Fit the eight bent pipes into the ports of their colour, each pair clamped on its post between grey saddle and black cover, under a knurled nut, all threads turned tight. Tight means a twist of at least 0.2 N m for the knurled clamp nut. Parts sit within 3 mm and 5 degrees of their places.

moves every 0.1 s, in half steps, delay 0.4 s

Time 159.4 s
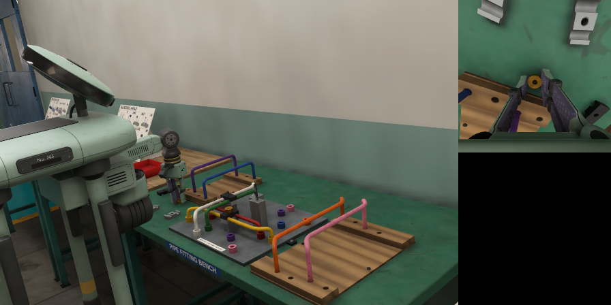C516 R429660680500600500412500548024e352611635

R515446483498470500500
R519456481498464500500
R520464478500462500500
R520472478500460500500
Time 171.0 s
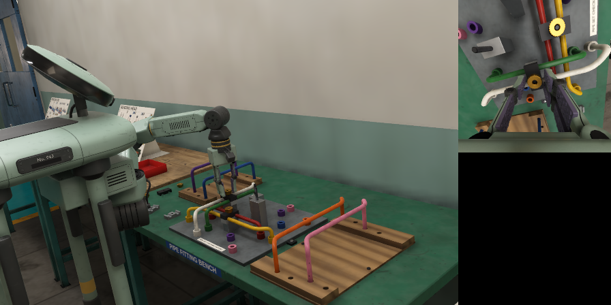C516 R481636623500600500412500452034e395587649

R500500500498386500500e500502500
R500500500500386500500e502504502
R500500500500384502500e502502502
R500500498500384502500e500494498
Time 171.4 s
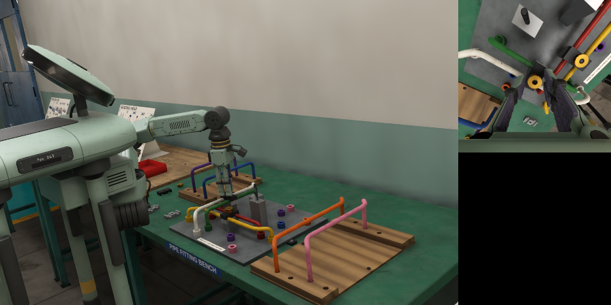C516 R481636623500600500476500403034e395587649

R500500500500384500500e500496498
R500500500500384500500e500506502
R500500500500386500500e500500500
R500500500500384500500e500500500
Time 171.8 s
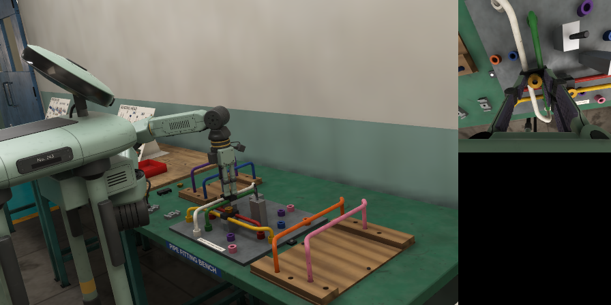C516 R481636623500600499563500423034e395587649

R500500500500384500500e498494496
R500500500500386500500e500496498
R500500500500392502486
R500500500500428500500e495478488
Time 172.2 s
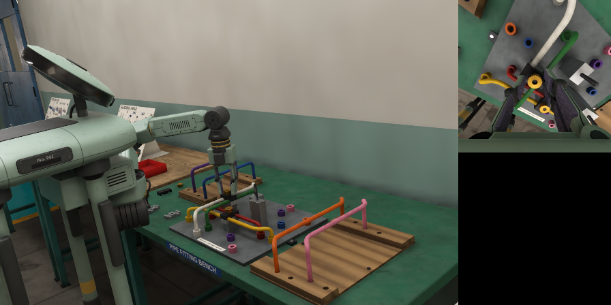C516 R481636623500600499599500484034e395587649

R500500500500474500500
R500500500498538500500
R500500500500586500500
R500500500500610500500
